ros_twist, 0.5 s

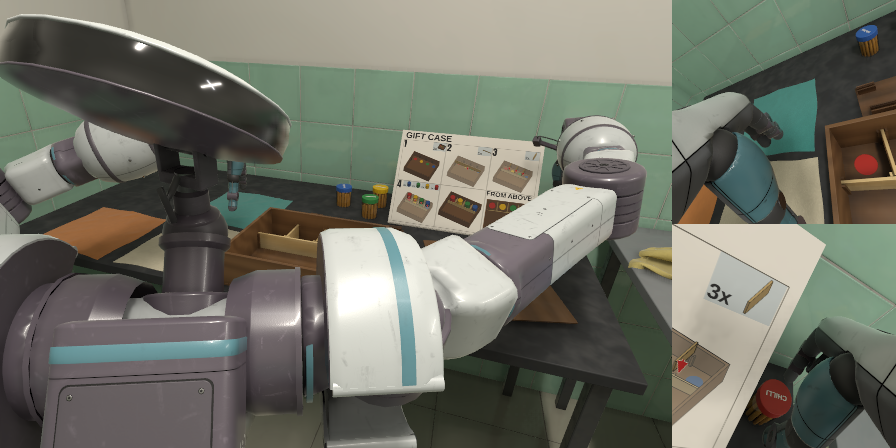R 852 -896 891, 2 -2 -100, 79 -62 3, 39, tips 21 18 154, 21 100 155, 9 55 93. L 758 39 948, 0 0 -100, -100 0 0, 119, tips 22 14 152, 30 -130 154, 6 -130 154. Base. Camera -237 -115 1334, 90 -9 -43, -9 -100 3

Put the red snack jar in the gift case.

right_twist: {linear: {x: 0.017, y: -0.014, z: 0.008}, angular: {x: 0.00, y: 0.00, z: 0.00}}
right_gripper: {position: 0.057}
right_thumb: {thumb_x: -0.001, thumb_y: -0.017, thumb_z: 0.000}
right_index: {index_x: 0.000, index_y: 0.016, index_z: 0.001}
right_middle: {middle_x: 0.000, middle_y: 0.000, middle_z: 0.000}
left_twist: {linear: {x: 0.000, y: 0.000, z: 0.000}, angular: {x: 0.00, y: 0.00, z: 0.00}}
left_gripper: {position: 0.119}
left_thumb: {thumb_x: 0.000, thumb_y: 0.000, thumb_z: 0.000}
left_index: {index_x: 0.000, index_y: 0.000, index_z: 0.000}
left_middle: {middle_x: 0.000, middle_y: 0.000, middle_z: 0.000}
cmd_vel: {linear: {x: 0.000, y: 0.000}, angular: {z: 0.000}}
